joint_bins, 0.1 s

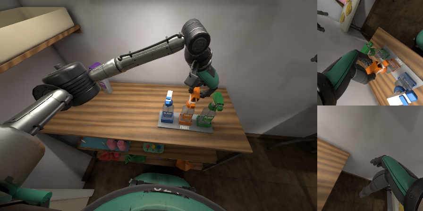R joints 68 88 -39 97 80 -77 18, 489 -498 351, 0 0 -100, 99 -17 0, 96, tips 15 -12 123, 21 106 124, 4 106 125, -13 107 122, -28 104 102. L joints 83 13 -70 97 71 -80 -22, 447 -106 243, 31 19 -93, 7 97 22, 21, tips 15 -27 124, 24 -63 125, 6 -64 125, -10 -43 56, -22 -42 50. Torso joints 259. Base. Camera 127 8 545, 62 8 -78, 11 -99 -1

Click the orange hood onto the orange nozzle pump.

128 128 128 128 128 128 128 255 128 128 128 128 128 128 128 128 128 128 128 128 128 128 128 119 138 134 136 130 140 125 16 128 128 128 128 128 128 128 128 128 128 128 128 128 128 128 128 128 128 128
